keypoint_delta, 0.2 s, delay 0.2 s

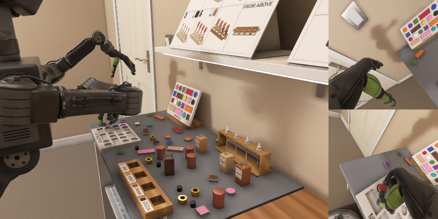R -278 426 1090, -10 99 -6, 59 11 80, 11, tips 18 29 107, 18 64 108, 6 45 63, -10 43 56, -22 42 51. L -229 233 1352, 1 100 0, -91 1 -41, 96, tips 15 12 123, 21 -106 124, 4 -106 125, -13 -107 122, -28 -104 102. Base. Camera 448, -1 31 95, 100 4 0

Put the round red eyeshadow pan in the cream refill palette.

R501503500505501510492499492t500505497i501493497m500499500r500500500l501499501 L500500500 B500500500
